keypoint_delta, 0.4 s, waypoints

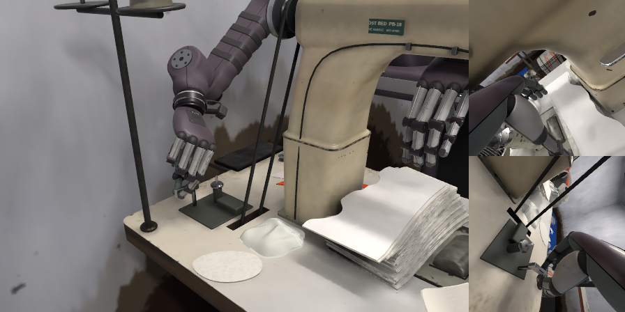R -119 372 711, -39 85 -34, 51 -11 -85, 0, tips 15 29 140, 15 52 141, 7 35 80, -9 32 70, -22 32 63. L 286 259 612, 0 100 0, 73 0 68, 114, tips 15 24 137, 21 -109 141, 4 -109 141, -13 -110 136, -28 -111 118. Camera 1183, -2 40 92, 100 6 0

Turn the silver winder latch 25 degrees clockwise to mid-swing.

R500501500494498508492499506t501507498i501491496m500500499r500500499l500500499 L500500500
